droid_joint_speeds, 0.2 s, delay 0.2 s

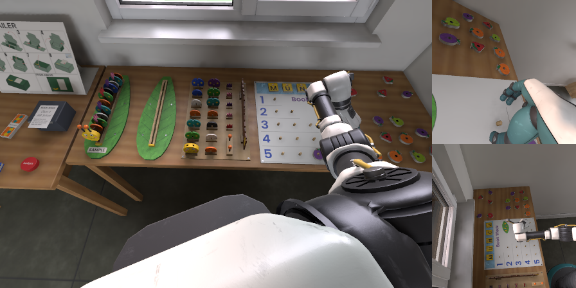R joints 24 38 45 5 -98 125, 294 -651 817, 0 0 -100, -87 -50 0, 58, tips 15 10 124, 24 83 125, 6 83 125, -10 40 66, -22 39 59. Torso joints 411. Base. Camera 56 -30 1497, 46 -18 -87, -36 -93 0

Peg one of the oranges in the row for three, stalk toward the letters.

[0.02, 0.00, -0.05, -0.01, 0.03, -0.01, 0.39, 0.000, 0.000, 0.000, 0.000, 0.000, 0.000, 0.000, 0.000, 0.000, 0.000, 0.000, 0.000, 0.000, 0.000, 0.000, 0.000, -0.001, -0.018, -0.06]
